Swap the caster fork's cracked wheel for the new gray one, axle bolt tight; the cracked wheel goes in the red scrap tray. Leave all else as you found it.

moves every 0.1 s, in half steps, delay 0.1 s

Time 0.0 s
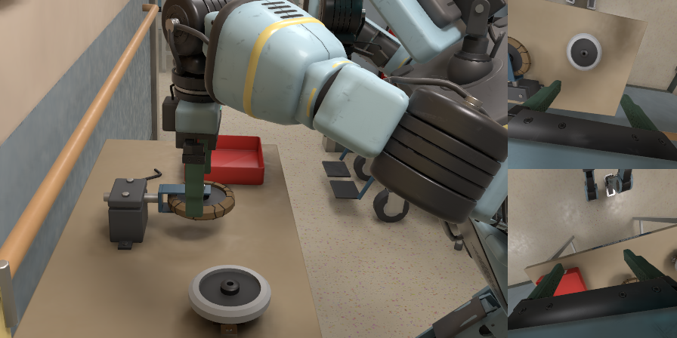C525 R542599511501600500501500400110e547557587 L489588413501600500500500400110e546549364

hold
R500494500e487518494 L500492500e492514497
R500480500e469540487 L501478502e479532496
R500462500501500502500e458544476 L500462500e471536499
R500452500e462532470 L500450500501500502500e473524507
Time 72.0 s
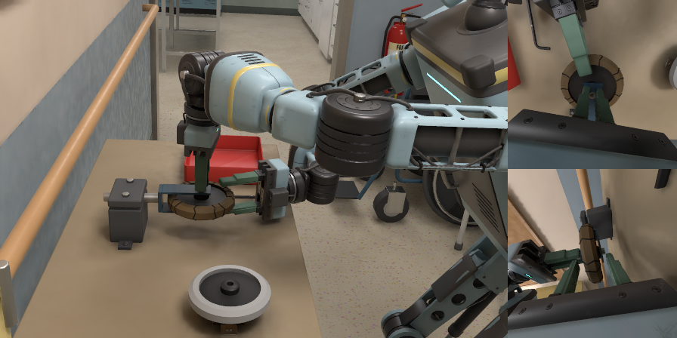C525 R492628485408500460500600500050e543615583 L484622482500600500502500400012e539570428

L500502500503388501500
L500502500501388502500
L500502500500388500500e499500503
L500502500500388500500
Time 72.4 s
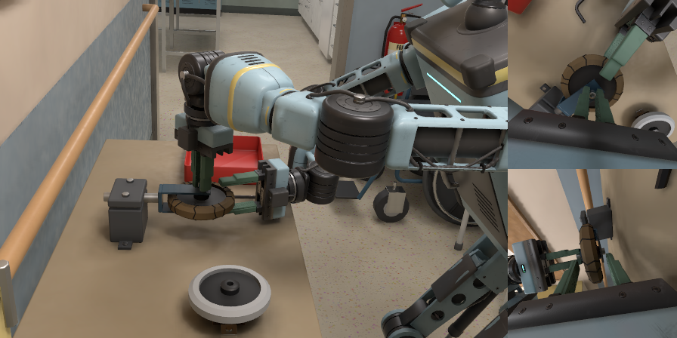C525 R492628485408500460500600500050e543615583 L484622482500600500575500434012e539570428

L500502500500396500500
L500502500500434500500
L500502500501476502500
hold
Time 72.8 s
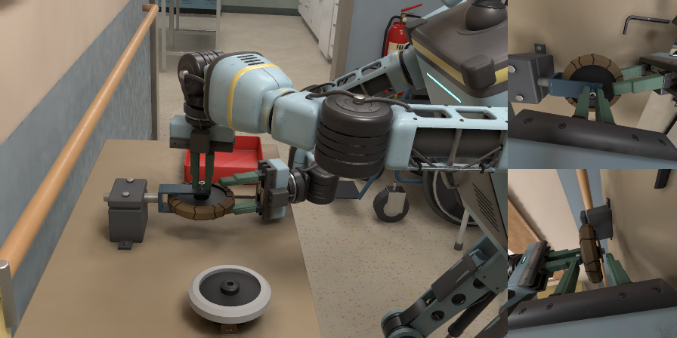C525 R492628485408500460500600500050e543615583 L484622482500600500600500497012e539570428

L500502500500500500500
hold
hold
L500500500
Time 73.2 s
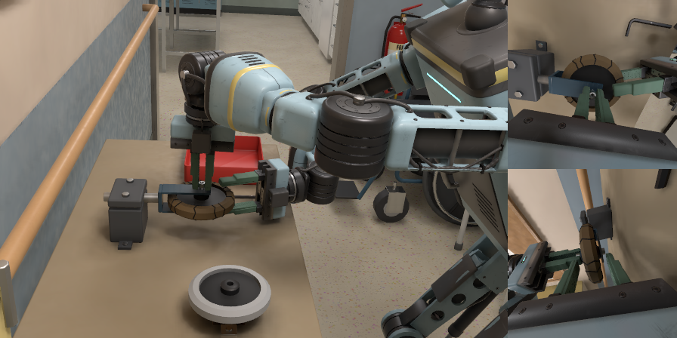C525 R492628485408500460500600500050e543615583 L484622482500600500600500499012e539570428

L500498500
L500496500
L500494500
L500494500
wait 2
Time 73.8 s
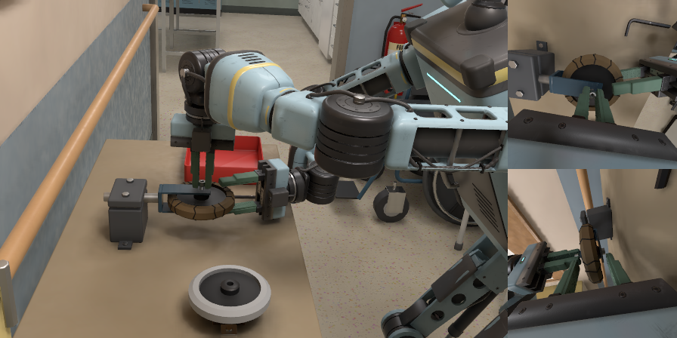C525 R492628485408500460500600500050e543615583 L484621482500600500600500499012e539570428

hold
L500492500
L500484500
L500474500e502480499
L500466500
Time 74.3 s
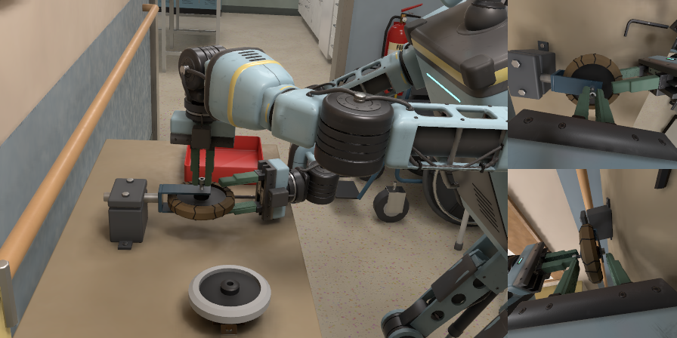C525 R492628485408500460500600500050e543615583 L484619482500600500600500499012e539569428

L500460500
L500464500
L500470500
L500480500
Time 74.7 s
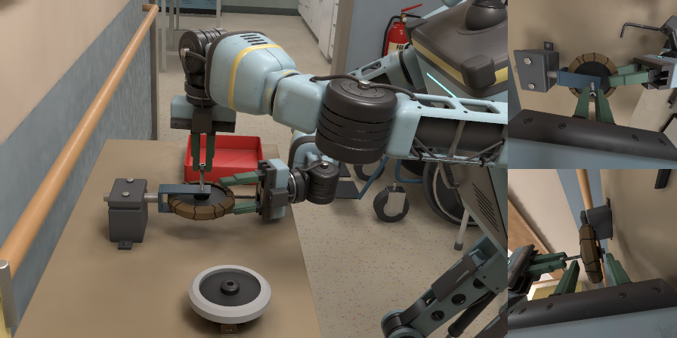C525 R492628485408500460500600500050e543615583 L484612482500600500600500499012e539565429

L500490500
hold
hold
hold
R500500500501500502460
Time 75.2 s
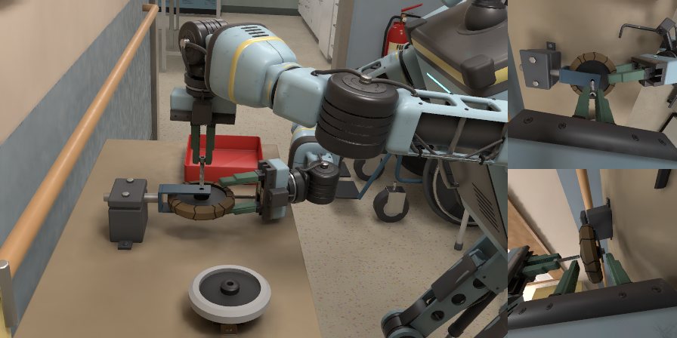C525 R492628485408501460500600500050e543615583 L484609482500600500600500499012e539563429

R500500500501500502460
R500500500500500500460
R500500500500500500472
hold
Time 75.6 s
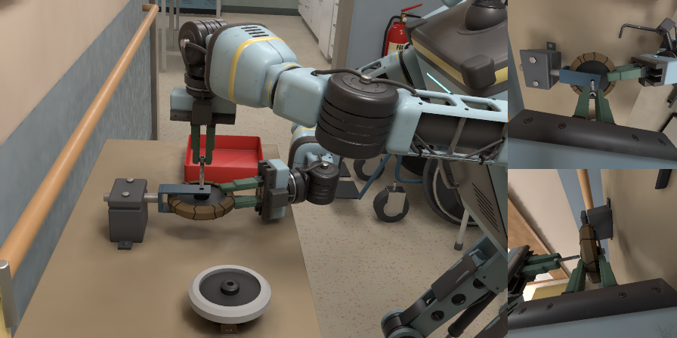C525 R492628485408500460500600501024e543615583 L484609482500600500600500499012e539563429

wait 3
R515500505e500498504
R530500510e504502509
R547500515e509508516
R558500520e514514518
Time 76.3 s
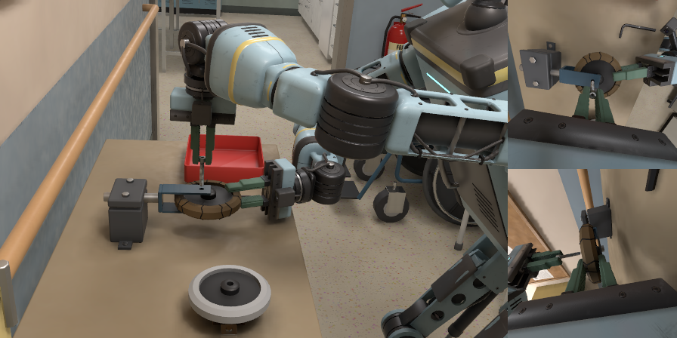C525 R496628486408500460500600500024e544615584 L484609482500600500600500499012e539563429

R573502525e517518521
R577496529500500500500e519516525
R562484542507500497500e512498534
R535468550516502491500
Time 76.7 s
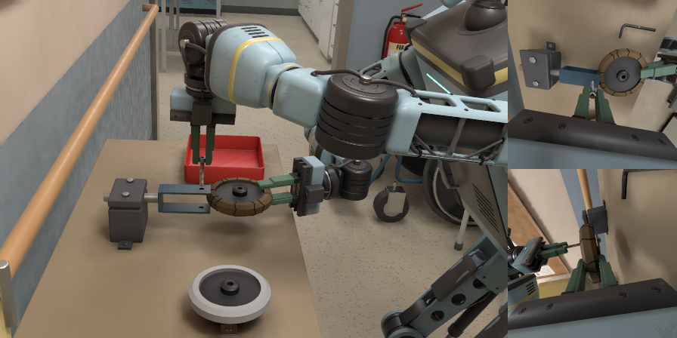C525 R512628492409501460501600502024e547618589 L484609482500600500600500499012e539564429

R496454555524502486500
R467444557530500484500
R454444557532498483500e479410556
R456450561532498483500e486406557
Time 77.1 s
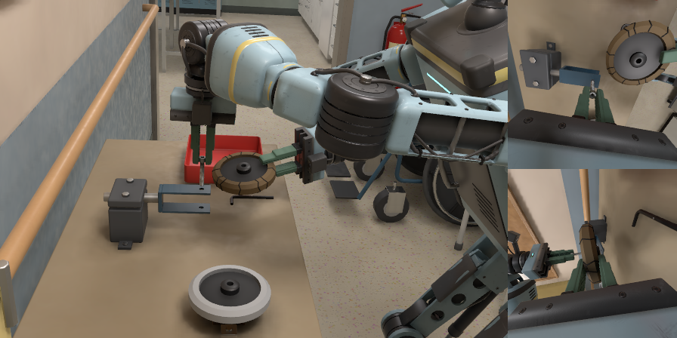C525 R510618504410520462512597521024e546609600 L484609482500600500600500499012e539563429

R457460565529498480500e499410563
R459470570528496478500e513416564
R462484576525494477500e527424567
R464496581524494473500
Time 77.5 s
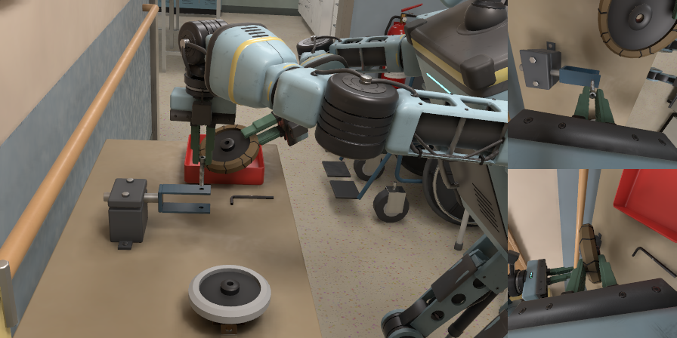C525 R501611518416542466526587542024e545589613 L484609482500600500600500499012e539563429

R465504590518492469500
R469508594511490468500
R475508594499488470500
R481506587487486473500
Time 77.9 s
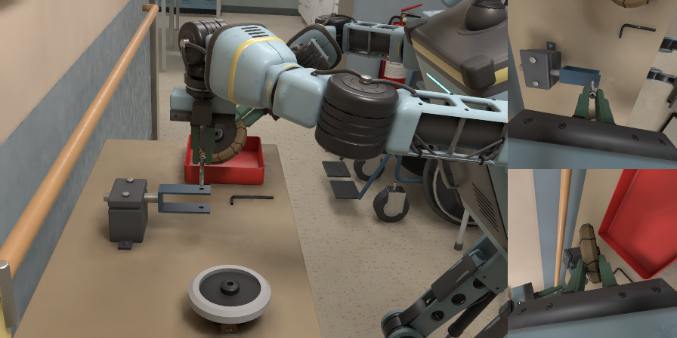C525 R494612537430563466541574554024e556577628 L484609482500600500600500499012e539563429

R486504572481488480500
R491502553478490487500
R495502536482494492500
R495500526488496496500
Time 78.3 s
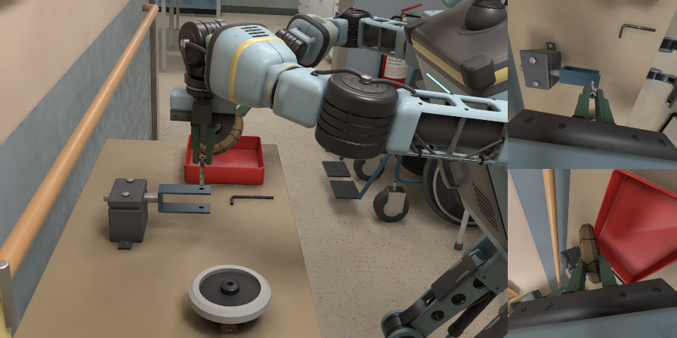C525 R491613552443566451546575547024e570574638 L484609482500600500600500499012e539563429

R498500512493498499500
R499500503
hold
hold
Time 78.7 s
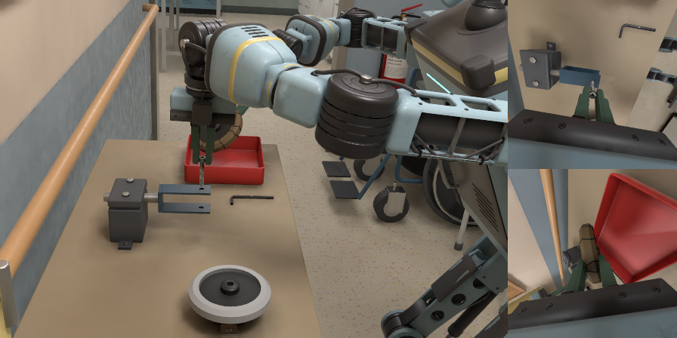C525 R491613554444564447547577544024e573575640 L484609482500600500600500499012e539563429

hold
R501510502
R501522502
R500532504
R500534506
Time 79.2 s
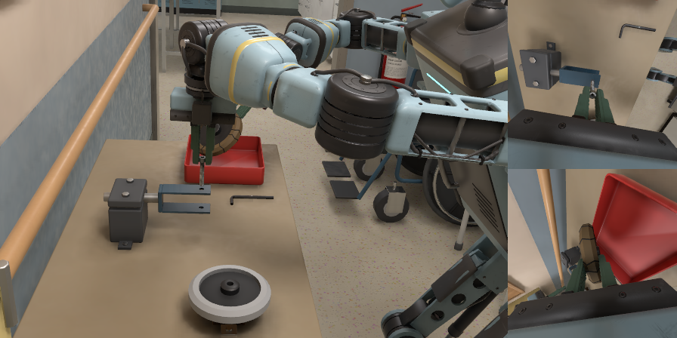C525 R491616554444564448547577544024e573575640 L484609482500600500600500499012e539563429

R500536506e503504501
R500536506
R501530504
R501528504
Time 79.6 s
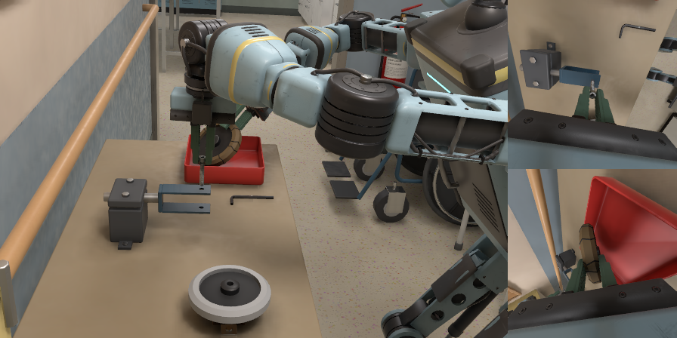C525 R491624555444564448547577544024e574577640 L484609482500600500600500499012e539563429

R501514502
hold
hold
R500500500500500500540
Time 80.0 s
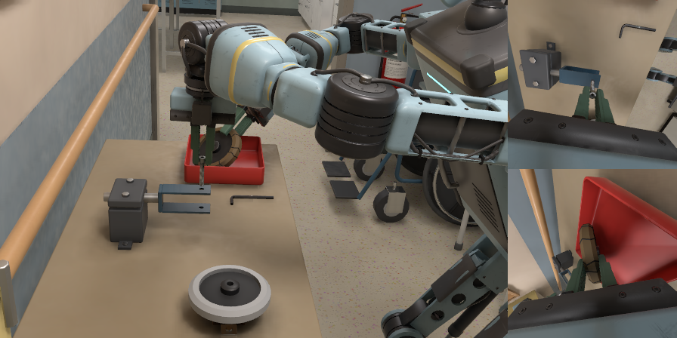C525 R491627556444564448547577544024e574578640 L484609482500600500600500499012e539563429

R500500500500500500540
R500500500500500500540
R500500500500500500540
R500500500500500500529
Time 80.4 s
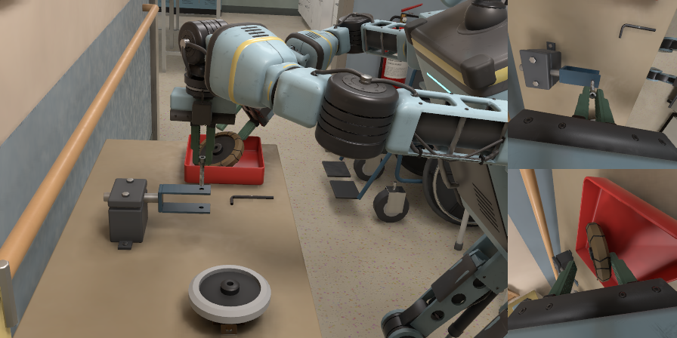C525 R491627556444564448547577544068e574578640 L484609482500600500600500499012e539563429

hold
hold
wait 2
R501506502503500497500
R501510502506500493500
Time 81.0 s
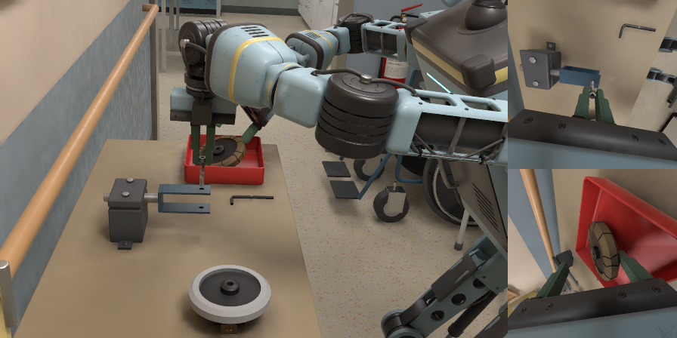C525 R491627556444565448547576544090e574578640 L484609482500600500600500499012e539563429

R503516503511500489500
R506524504516500485500
R509528505520500479500
R508528510521500478500
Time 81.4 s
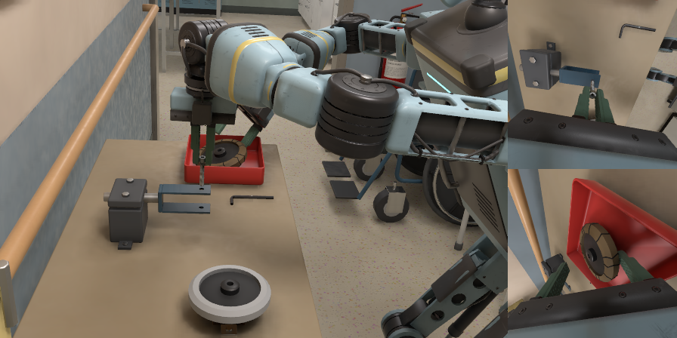C525 R492632557451574454554567551090e571578639 L484609482500600500600500499012e539563429

R508522510520500481500
R511516511515500483500
R513500512510500487500
R513484512
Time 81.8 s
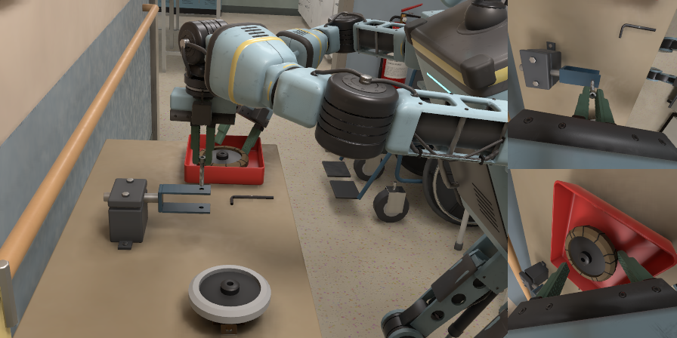C525 R494636559462585464562552559090e566577636 L484609482500600500600500499012e539563429

R510468509500500500500
R507458506497500503500
R504446505494500507500e521480515
R503440503494500507500
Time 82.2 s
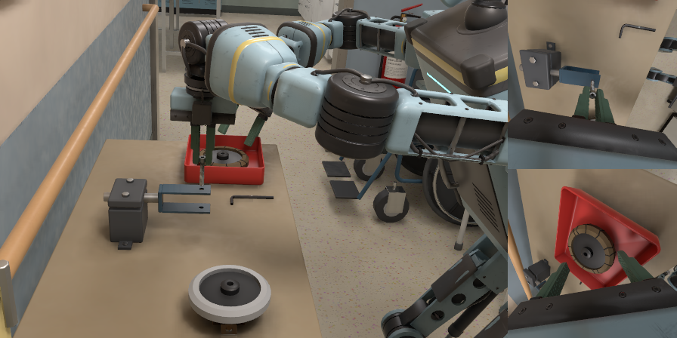C525 R496628560462585464562552559090e568575637 L484609482500600500600500499012e539563429

R503448503494500507500
R503464501495500504500
R501482502
hold
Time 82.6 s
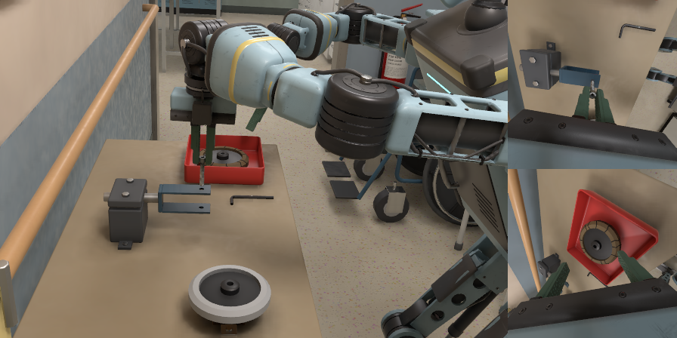C525 R497619561458582461560557556090e572572640 L484609482500600500600500499012e539563429

hold
hold
R496502484501502504460
R492504469504504505500
R487506447507504506500
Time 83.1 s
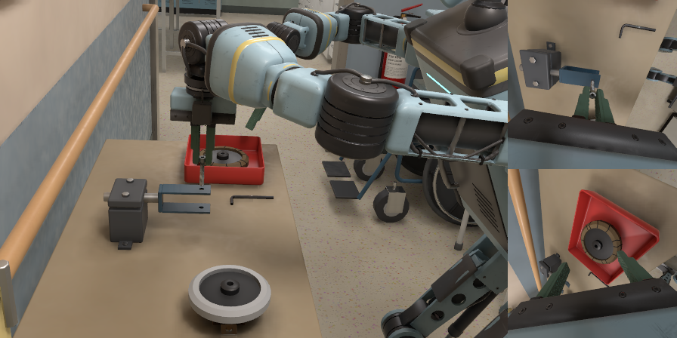C525 R496618560457582461559558556082e571572639 L484609482500600500600500499012e539563429

R482508430508506510500
R480512413507508512500e427502443
R481512400506510515500e419504427
R483510395505508517500
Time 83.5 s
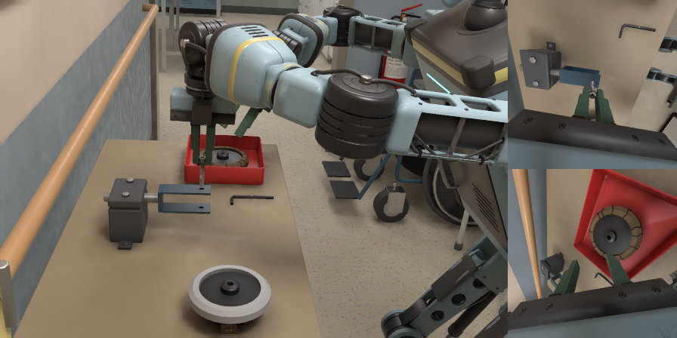C525 R493621546451581468558558557050e559572630 L484609482500600500600500499012e539564429

R486510391501506519500
R491508393497504520500
R500508392494502522500
R507508389489498522500
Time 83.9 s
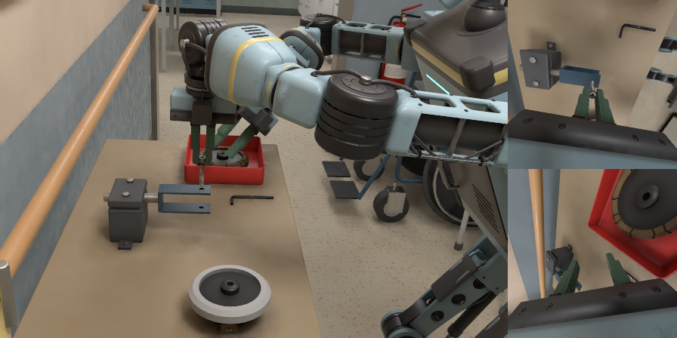C525 R490623523439574471553565555050e543576613 L484609482500600500600500499012e539564429

R511506390487496520500e466532421
R516506390485494521500
R520506390482494520500
R529508391480492519500
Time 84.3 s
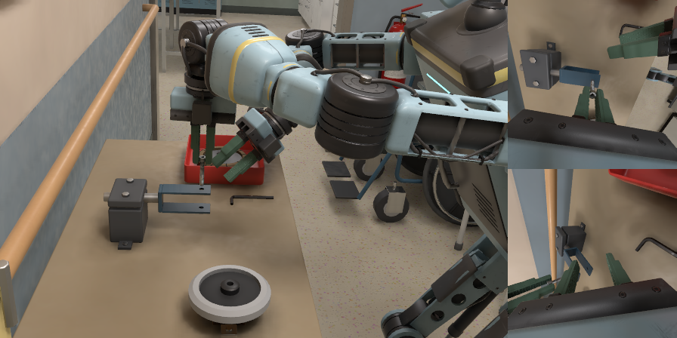C525 R492624499429561464541577549050e535584596 L484609482500600500600500499012e539563429

R532502392479490517500
R539504394476486516500e498546432
R544504396474484515500e504546436
R550506400473484513500e512552439
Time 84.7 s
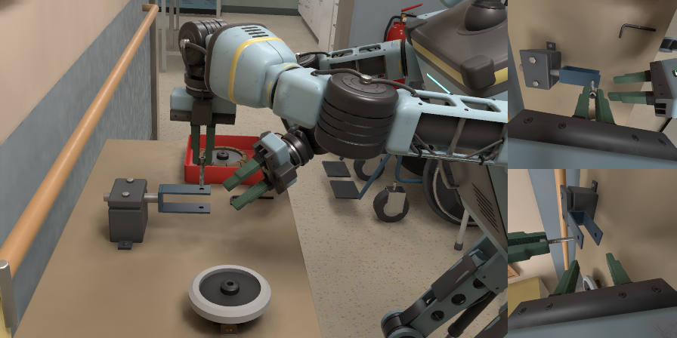C525 R499625475425544450527588538050e533595580 L484609482500600500600500499012e539564429

R556504398473482513500e518556439
R556504400472482511500e523556439
R554506405471482509500e526554442
R539518415478484509500e528548446
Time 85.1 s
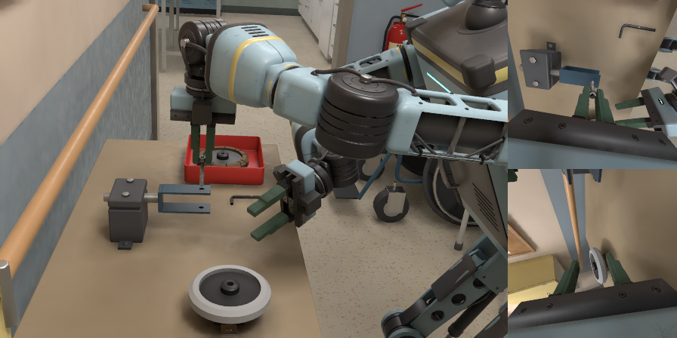C525 R510626454429526434515596522050e537606566 L484609482500600500600500499012e539563429

R518528428485488506500e525538451
R498530451493494503500e518524465
R489526472
R489516489
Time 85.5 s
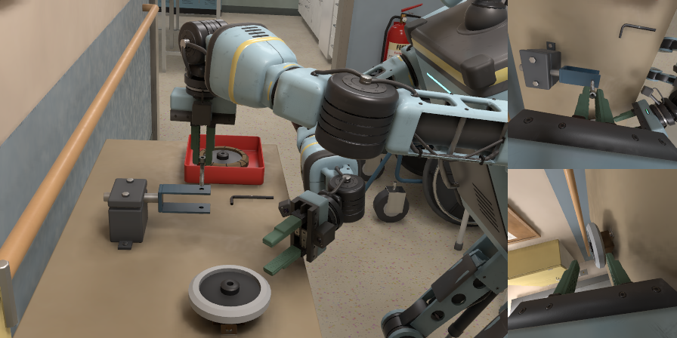C525 R514631438434514426509599511050e542614556 L484609482500600500600500499012e539563429

hold
hold
hold
hold
R494502491498498501500
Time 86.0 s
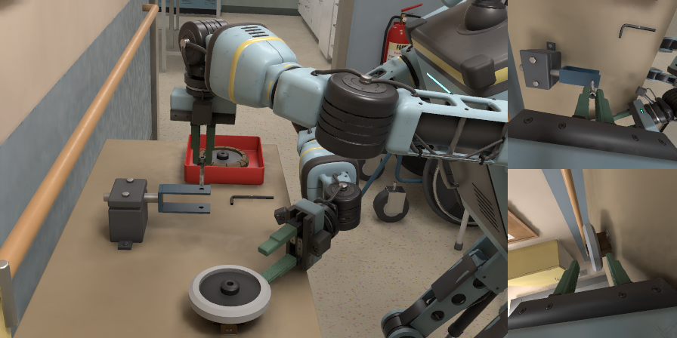C525 R513633437434514426509599511050e543615554 L484609482500600500600500499012e539563429

R487502479
R481502473
R478502472
R479502474499500498500
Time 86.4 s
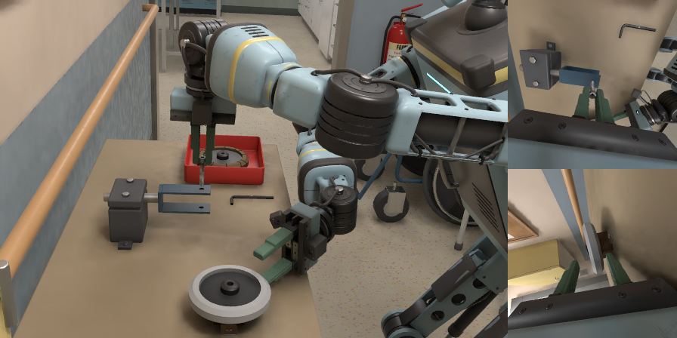C525 R511633433435513425509599510050e543615551 L484609482500600500600500499012e539563429

R480500478
R488498487
hold
hold
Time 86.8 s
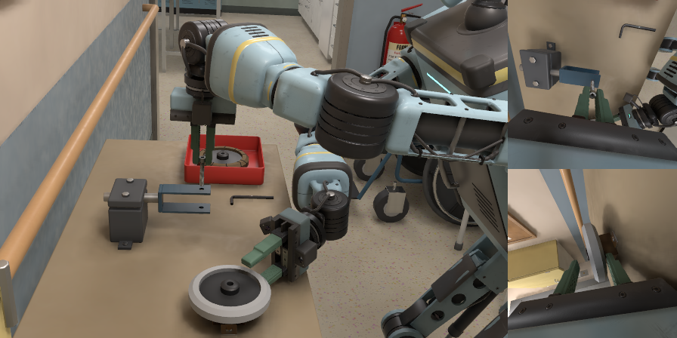C525 R507633429435514425509599510050e544614546 L484609482500600500600500499012e539563429

R497500497
R493500492503500501500
hold
R497500497
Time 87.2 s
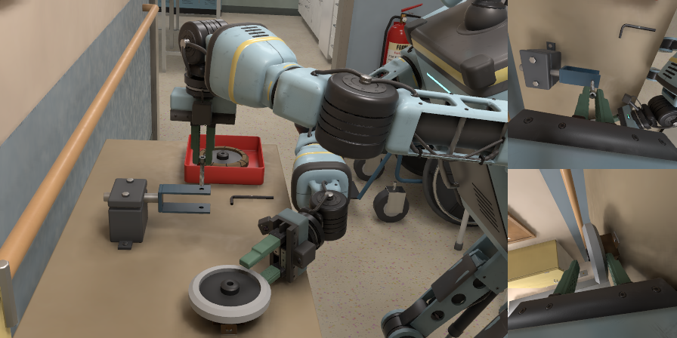C525 R506633428435514425509599511050e544614546 L484609482500600500600500499012e539563429

hold
hold
R497500499500500500460
R497500499500500500460
R497500499498500501460
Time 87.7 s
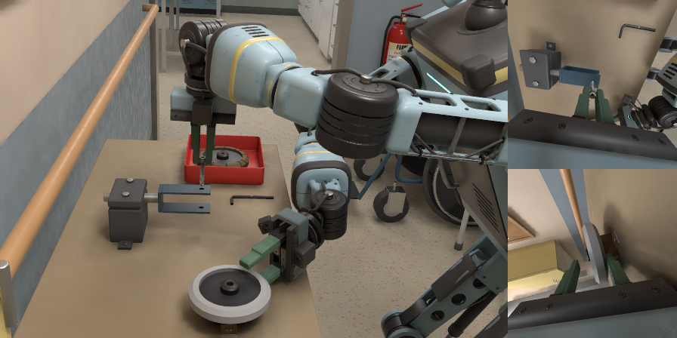C525 R506633428435515425509599512041e544613545 L484609482500600500600500499012e539563429

R497496497498500501467
hold
hold
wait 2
R500484500
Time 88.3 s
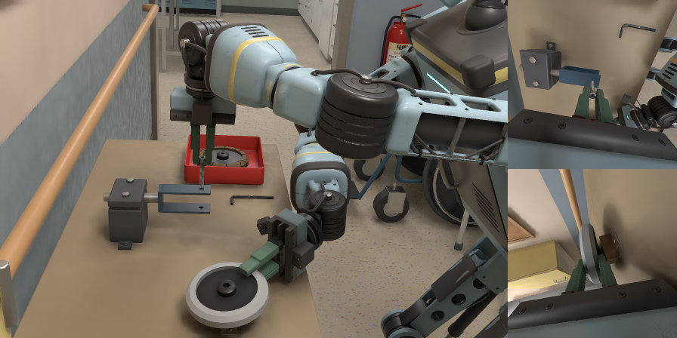C525 R506633427435515425509599511024e544613545 L484609482500600500600500499012e539563429

R501468504499502503500e488482503
R505458517499508503500
R511462537497516503500
R517478558495524504500
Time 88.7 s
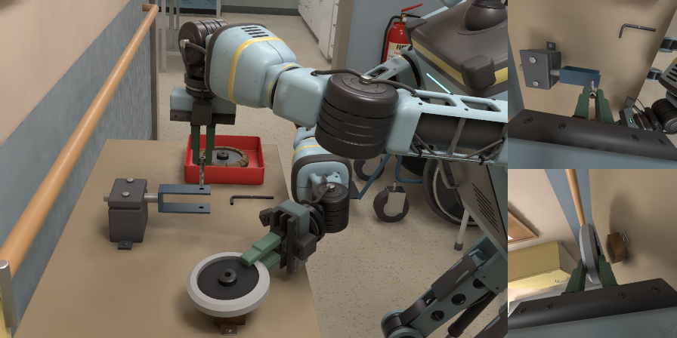C525 R506628429433514427509599511024e542611546 L484609482500600500600500499012e539563429

R524498575496532506500
R526506585495536509500e519538527
R527508588495538509500e521538524
R527508588495538509500e523538521
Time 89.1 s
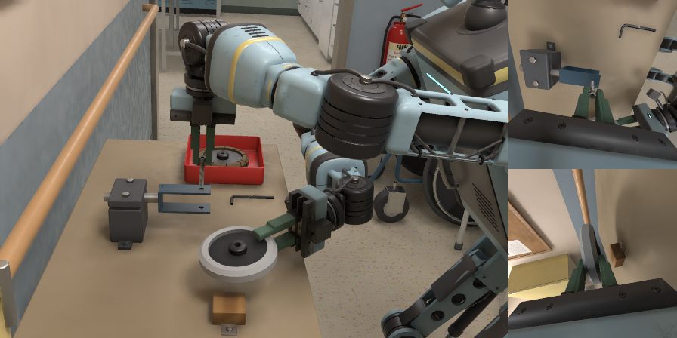C525 R511626444418509443507600507024e544617552 L484609482500600500600500499012e539563429

R527510588495536509500e525540518
R526506586495536509500e525536518
R520508582494534507500e524530516
R496504571496526506500e511516521
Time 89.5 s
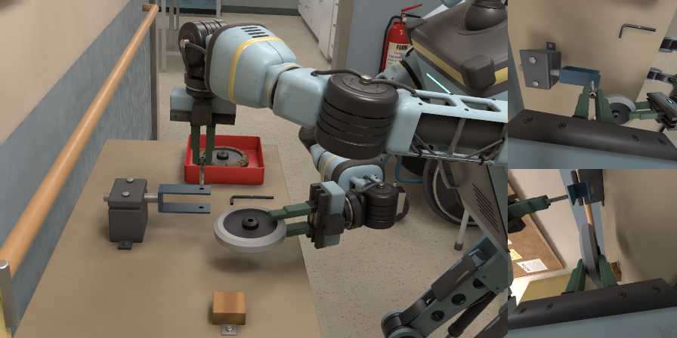C525 R516627463406503466503600502024e549624556 L484609482500600500600500499012e539564429

R470504555498516505500e499502529
R449502540499508503500e489492532
R442500528e486486529
R452500519e488488524
